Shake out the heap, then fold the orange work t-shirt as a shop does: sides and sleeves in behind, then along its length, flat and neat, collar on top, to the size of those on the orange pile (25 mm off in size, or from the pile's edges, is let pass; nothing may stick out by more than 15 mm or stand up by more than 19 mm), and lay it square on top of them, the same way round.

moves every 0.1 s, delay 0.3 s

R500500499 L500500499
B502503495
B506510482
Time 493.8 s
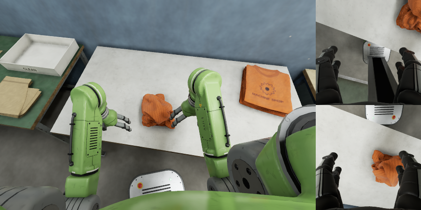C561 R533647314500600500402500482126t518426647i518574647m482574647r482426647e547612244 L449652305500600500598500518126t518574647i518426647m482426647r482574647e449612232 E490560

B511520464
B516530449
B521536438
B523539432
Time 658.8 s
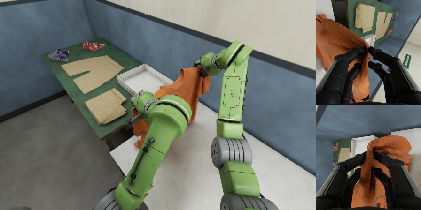C546 R550596403482564575559568456000t519497647i518511647m482505646r482495648e555607298 L483597342463557573452421538000t518505648i518490648m482494648r482505646e472620261 E500546

R498501503 L499501503
hold
hold
R499498499 L499499499
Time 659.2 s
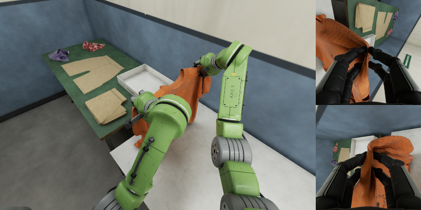C546 R550597403482564575559568456000t519497647i518511647m482505646r482495648e555607299 L483597343463557573452421538000t518505648i518490648m482494648r482505646e472620261 E500546

hold
hold
hold
hold
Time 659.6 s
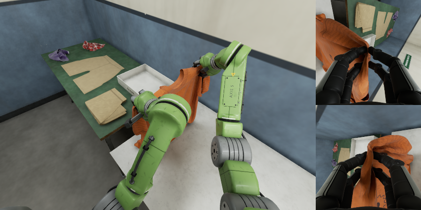C546 R550597404482564574559568456000t519497647i518511647m482505646r482495648e555607299 L483597344463557573452421538000t518505648i518490648m482494648r482505646e472620261 E500546

hold
hold
hold
hold
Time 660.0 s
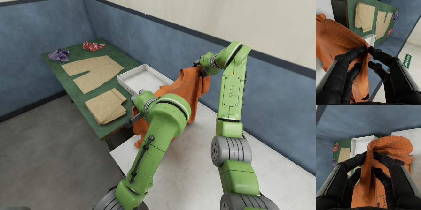C546 R550597404482564575559568456000t519497647i518511647m482505646r482495648e555607299 L483597344463557573452421538000t518505648i518490648m482494648r482505646e472620262 E500546

hold
hold
hold
hold
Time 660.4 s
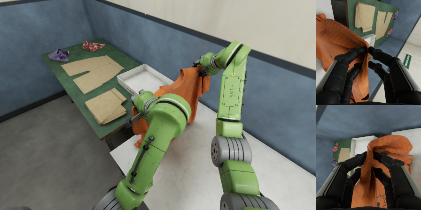C546 R550597404482564575559568456000t519497647i518511647m482505646r482495648e555607299 L483597344463557573452421538000t518505648i518490648m482494648r482505646e472620262 E500546

hold
hold
hold
hold
hold
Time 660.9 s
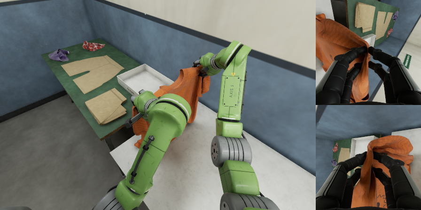C546 R550597404482564575559568456000t519497647i518511647m482505646r482495648e555607299 L483597344463557573452421538000t518505648i518490648m482494648r482505646e472620262 E500546

hold
hold
hold
B499499500
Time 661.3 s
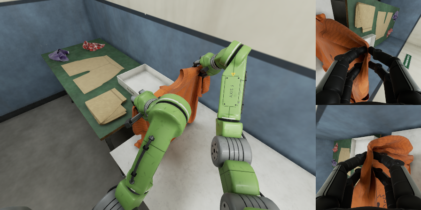C546 R550597404482564575559568456000t519497647i518511647m482505646r482495648e555607299 L483597344463557573452421538000t518505648i518490648m482494648r482505646e472620262 E500546

B494495500
B486487500
B476478500
B467470500
B460463500
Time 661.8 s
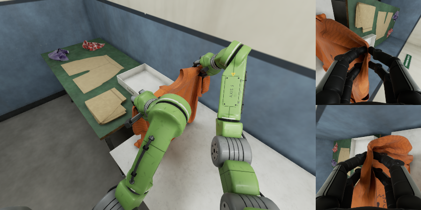C546 R550597403482564574559567456000t519497647i518511647m482505646r482495648e555607298 L483597343463558573452421538000t518505648i518490648m482494648r482505646e472620261 E500546

B455458500
B452455500
B452455500
B454457500
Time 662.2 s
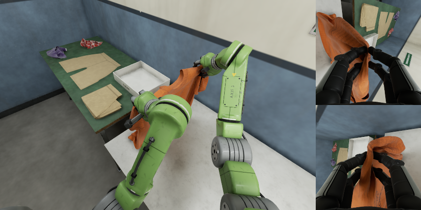C546 R551596403482564575559568456000t519497647i518511647m482505646r482495648e554607300 L483597343463557573452421538000t518505648i518490648m482494648r482505646e470620263 E500546

B458461501
B463466501
B470472500
B478480499
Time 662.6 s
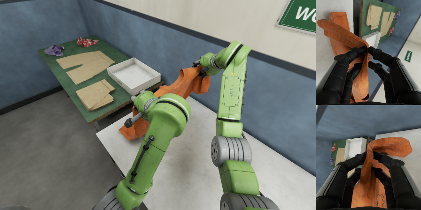C546 R550597404482564575559568456000t519497647i518511647m482505646r482495648e552607302 L482597344463557573452421538000t518505648i518490648m482494648r482505646e469620265 E500546

B488489500
hold
hold
hold
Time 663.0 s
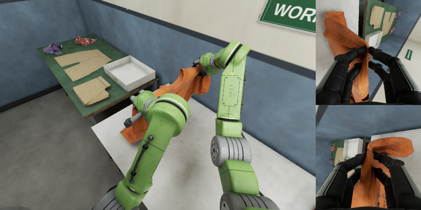C546 R549597405482564575559568456000t519497647i518511647m482505646r482495648e553607302 L482597345463557573452421538000t518505648i518490648m482494648r482505646e469620264 E500546

hold
hold
hold
hold
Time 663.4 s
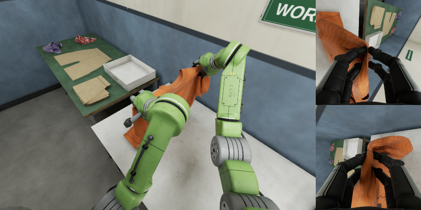C546 R550597404482565574559567456000t519497647i518511647m482505646r482495648e556607298 L482597344463558573451421538000t518505648i518490648m482494648r482505646e472620261 E500546

hold
hold
hold
hold
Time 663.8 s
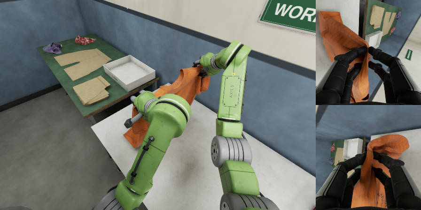C546 R550597404482564575559568456000t519497647i518511647m482505646r482495648e554607300 L483597344463557573452421538000t518505648i518490648m482494648r482505646e471620262 E500546

hold
hold
hold
hold
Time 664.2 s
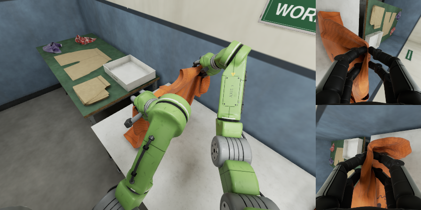C546 R550597404482564574559568456000t519497647i518511647m482505646r482495648e555607299 L483597344463558573452421538000t518505648i518490648m482494648r482505646e472620261 E500546

hold
R499499499
hold
R500506497499500500500 L500507496499500499500
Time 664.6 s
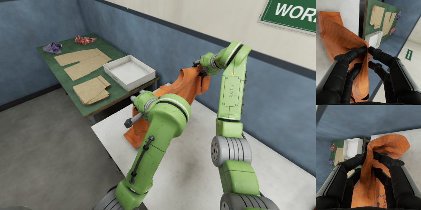C546 R550597404482564575559568456000t519497647i518511647m482505646r482495648e555607299 L483597344463557573452421538000t518505648i518490648m482494648r482505646e472620262 E500546

R501517494498500499500 L501517494497500498500
R502524493496500499500 L502524493496500498500
R502526493496500499500 L502525494495500498500
R502526494496500499500 L502526494495500498500
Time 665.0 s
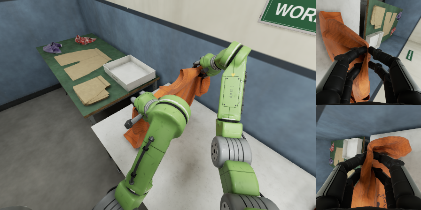C546 R550599403482565574559567455000t519497647i518511647m482505646r482495648e555607299 L483599343464559572451422539000t518505648i518490648m482494648r482505646e471620261 E500546

R502526494496500499500 L502526494495500497500
R503525494496500499500 L502526493495500497500
R503525494496500498500 L501526493495500497500
R502525493496500498500 L501525493495500498500
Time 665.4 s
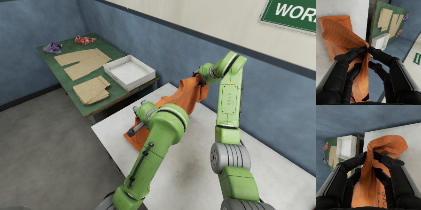C546 R551610401483569570560564452000t519497647i518511647m482505646r482495648e555612296 L484610341465564568449426544000t518505648i518490648m482494648r482505646e469624259 E500546

R501525493496500499500 L502525494495500498500
R502525493496500499500 L503525493495500497500
R503524493496500499500 L503525493495501497500
R504524493496500499500 L504524492496500498500
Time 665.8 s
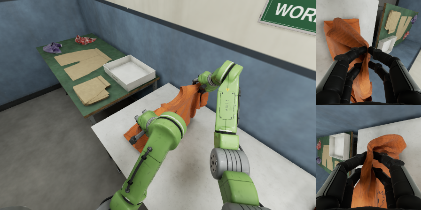C546 R553621399484574566561560448000t519497647i518511647m482505646r482495648e555616293 L485621339468570564446431549000t518505648i518490648m482494648r482505646e466627256 E500546

R505522492496500499500 L505523492496500498500
R506522491496500499500 L507522491496500499500
R507521490496500499500 L507521490496500499500
R508520490497500499500 L507521490495500499500
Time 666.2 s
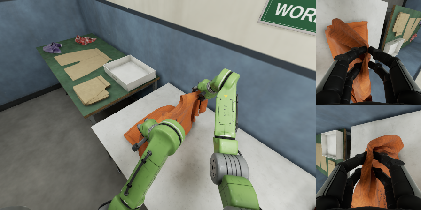C546 R554632396485577561562556445000t519497647i518511647m482505646r482495648e555620291 L487632336470575559444436553000t518505648i518490648m482494648r482505646e464631254 E500546

R508520490496500499500 L507520490495499498500
R507521491496500499500 L507520490496499499500
R507520491496500498500 L507521491496500499500
R507521490496500498500 L507522491496500499500
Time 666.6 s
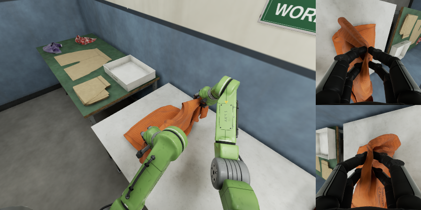C546 R558641393486581557562552442000t519497647i518511647m482505646r482495648e556623288 L490641332471579554443440557000t518505648i518490648m482494648r482505646e463633252 E500546

R507521490496500499500 L507520490496500499500
R507521490496500499500 L508520490496500499500
R507520490496500499500 L508521490495500498500
R508520490497500499500 L508521490496500499500
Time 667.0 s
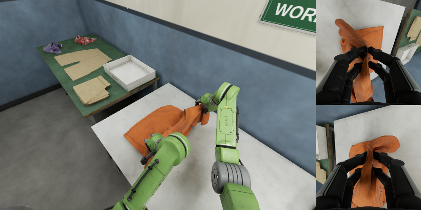C546 R561650389488584552563547439000t519497647i518511647m482505646r482495648e556625285 L493651329471582549442444559000t518505648i518490648m482494648r482505646e462635251 E500546

R509520489498500499500 L508520489497500499500i500550461
R509520488498500499500 L509520488497500499500
R509519488498500499500 L509519488497499499500
R509520488497500500500 L509520488497499500500
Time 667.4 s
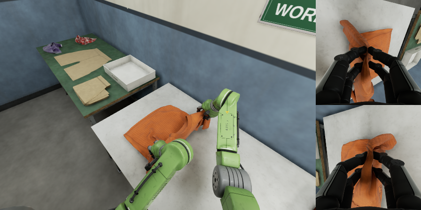C546 R565660385489587548564543436000t519497647i518511647m482505646r482495648e557627283 L497660325472585544441448562000t518505648i518490648m482494648r482505646e462637250 E500546

R509520488497500500500 L509521488497500500500
R509520489498500499500 L509520488497500500500
R509519488498500499500 L509519488497500499500
R506513491 L506514491
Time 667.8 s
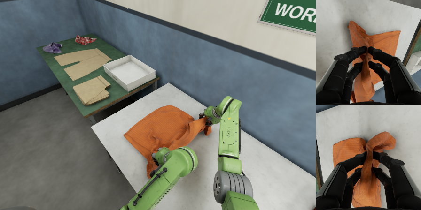C546 R569668381489589545564541435000t519497647i518511647m482505646r482495648e558630280 L501668320472587541441451564000t518505648i518490648m482494648r482505646e462639249 E500546

hold
R500500499
R499499499 L499499499
hold
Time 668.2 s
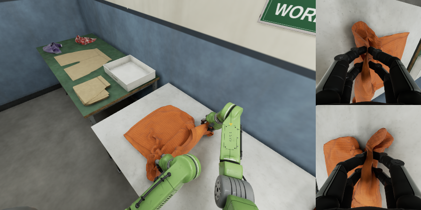C546 R572675377490590543564539434000t519497647i518511647m482505646r482495648e558633276 L504675316472588538440453565000t518505648i518490648m482494648r482505646e462641248 E500546

hold
hold
hold
hold
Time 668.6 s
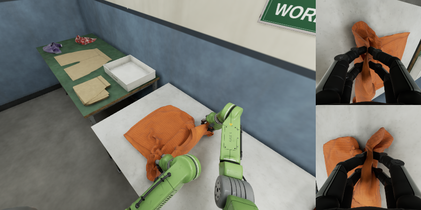C546 R572675377490590543564539434000t519497647i518511647m482505646r482495648e558633276 L504675316472588538440453565000t518505648i518490648m482494648r482505646e462641248 E500546

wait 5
B499499500
B494495500
B486487500
B476478500
L503498496500500501500 B466469500
B459463500
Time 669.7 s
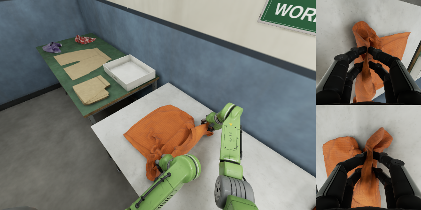C546 R572675376490590543564538434000t519497647i518511647m482505646r482495648e559633276 L505675316473589537440454565000t518505648i518490648m482494648r482505646e463641247 E500546

B454458500
B452456501
B451456501
B453458500
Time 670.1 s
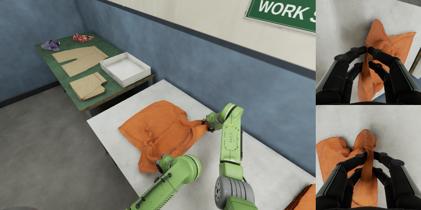C546 R572675376490590543564539434000t519497647i518511647m482505646r482495648e557633277 L505675316472588537440453565000t518505648i518490648m482494648r482505646e461641250 E500546

B457461500
B463466500
B471473500
B479481500
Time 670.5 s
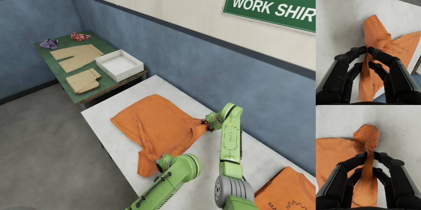C546 R572675377490590543564539434000t519497647i518511647m482505646r482495648e556633279 L504675317472588537441453565000t518505648i518490648m482494648r482505646e460641251 E500546

B489490500
hold
hold
hold
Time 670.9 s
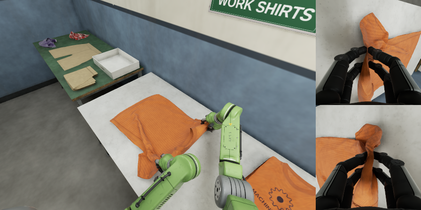C546 R571675378489590543564539434000t519497647i518511647m482505646r482495648e556633279 L503675317472588538441453565000t518505648i518490648m482494648r482505646e460641251 E500546

hold
hold
hold
hold
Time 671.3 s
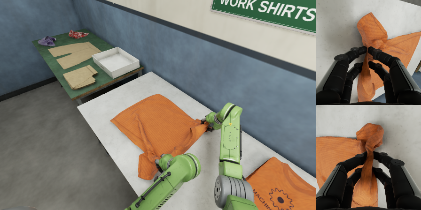C546 R572676376490590542564538434000t519497647i518511647m482505646r482495648e559633276 L505676316472589537440454566000t518505648i518490648m482494648r482505646e464641247 E500546

hold
hold
hold
hold
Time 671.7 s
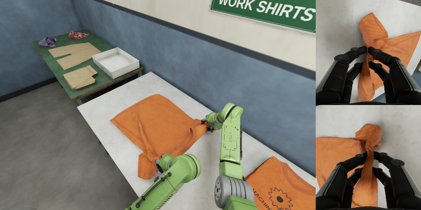C546 R572675377490590543564539434000t519497647i518511647m482505646r482495648e558633277 L504675317472588538441453565000t518505648i518490648m482494648r482505646e462641249 E500546

R500498498
hold
R502502496 L502503496
R504509493499500500500 L504509492
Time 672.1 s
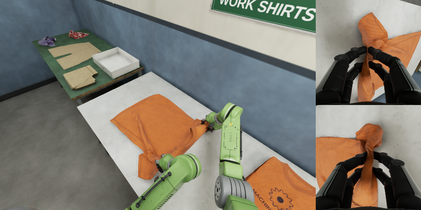C546 R572675377490590543564539434000t519497647i518511647m482505646r482495648e559633276 L504675316472588537440453565000t518505648i518490648m482494648r482505646e463641248 E500546

R506514490498500501500 L506513490
R507514489497499501500 L507514489499500501500
R508514488497499501500 L508515489
R508514489 L508515489
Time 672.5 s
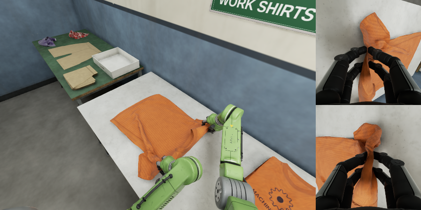C546 R573678375490590542564538433000t519497647i518511647m482505646r482495648e559633276 L506678315472588537440453565000t518505648i518490648m482494648r482505646e463641248 E500546

R507514489498500501500 L507515489
R507513489498500501500 L506514489499500500500
R507513490497500500500 L506514490
R507514490497500500500 L507513491
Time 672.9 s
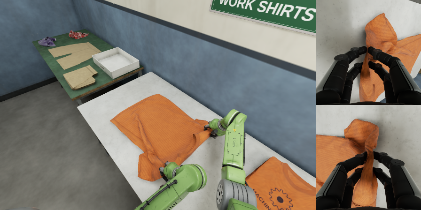C546 R577684371488591539564537433000t519497647i518511647m482505646r482495648e560635274 L509684311471588537441453566000t518505648i518490648m482494648r482505646e463642247 E500546

R506513492497499500500 L507514491500500500500
R506513492497499500500 L506514491
R506513492497500500500 L506513491499500500500
R506513491496500500500t500532477 L506514491
